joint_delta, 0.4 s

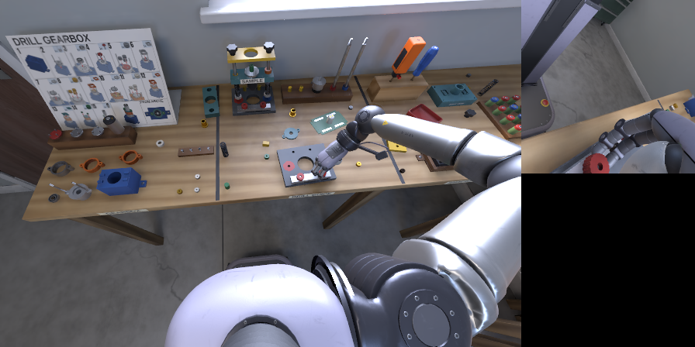R joints 103 69 52 98 132 68 76, 388 -235 40, 0 0 -100, -40 91 0, 15, tips 10 26 104, 21 53 105, 4 54 105, -9 36 47. Torso joints 812. Base. Head -6 63. Camera 113 -9 614, 45 -4 -89, -10 -99 0

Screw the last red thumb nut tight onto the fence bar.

R500501501500501498501507t500496500i500504500m500504500r500500500 B500500500 E500499
